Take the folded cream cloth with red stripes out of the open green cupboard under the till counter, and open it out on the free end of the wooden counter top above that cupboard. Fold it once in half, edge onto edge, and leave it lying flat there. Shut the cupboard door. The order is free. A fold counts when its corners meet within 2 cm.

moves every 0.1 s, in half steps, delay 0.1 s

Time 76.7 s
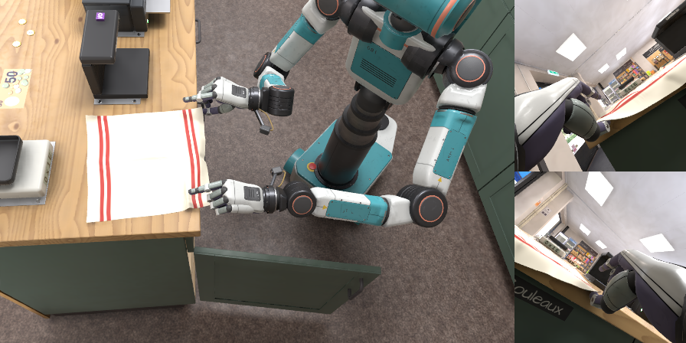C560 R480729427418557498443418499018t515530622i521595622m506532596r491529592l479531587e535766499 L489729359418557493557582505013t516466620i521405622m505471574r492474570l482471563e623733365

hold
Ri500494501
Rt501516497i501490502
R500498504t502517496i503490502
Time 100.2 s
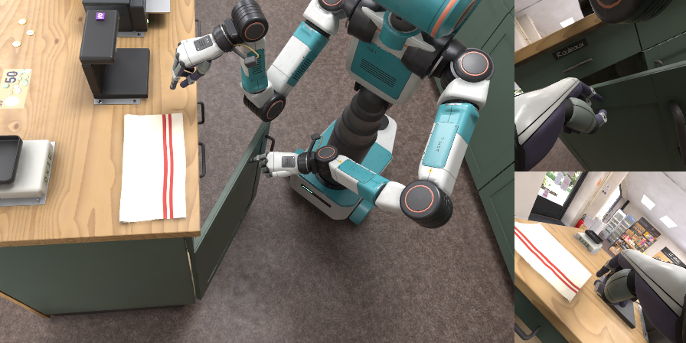C560 R472705427468594488412466468000t518553617i521578623m506535599r491529592l479531587e527747451 L524789425452585523588546515000t518450617i522411623m505471574r492474570l483471563e612722363

L400500542484494514500e447562562
R500498500 L400500536483494515500e451560569
L402500530482494513500i500499500e442538569
L415494526482494508500e437510560
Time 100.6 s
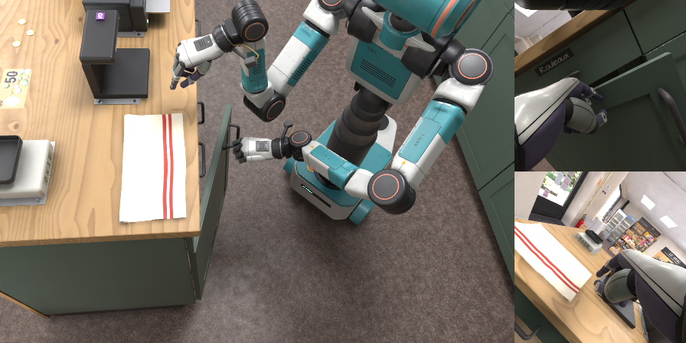C560 R472705427468594488412466468000t518553617i521578623m506535599r491529592l479531587e526746451 L502789433442581510582556512000t518450617i523411623m505471574r492474570l483471563e599733377

L439492520483494501500e451502547
L472492511488496497500e476500524
R502500499 L495498503
R501500497 L501498497
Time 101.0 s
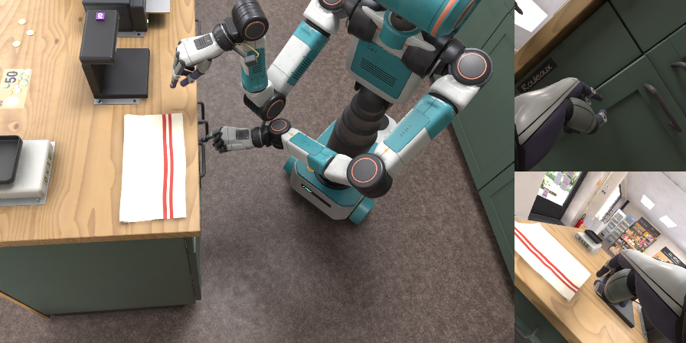C560 R472705428468594488412466468000t518553617i521578623m506535599r491529592l479531587e526747452 L491788437442581500581558509000t518450617i523410623m505471574r492474570l483471563e593733384

hold
hold
hold
hold
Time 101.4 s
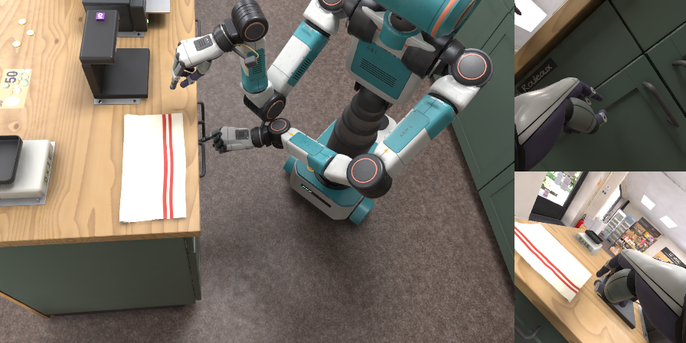C560 R472705427468594488412466468000t518553617i521578623m506535599r491529592l479531587e526747451 L491788436442581500581558509000t518450617i523410623m505471574r492474570l483471563e593733384

hold
R500498504
hold
hold
R501500502 L500498500
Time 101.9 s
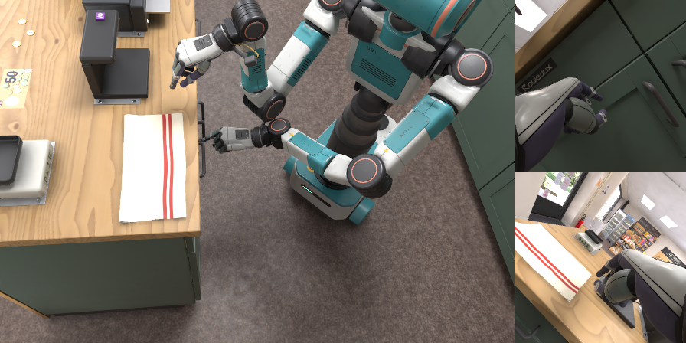C560 R472705428468594488412466468000t518553617i521578623m506535599r491529592l479531587e526747451 L491788436442581500581558509000t518450617i523410623m505471574r492474570l483471563e593733384

hold
hold
R500500500 L534494493
L569490488e542498458
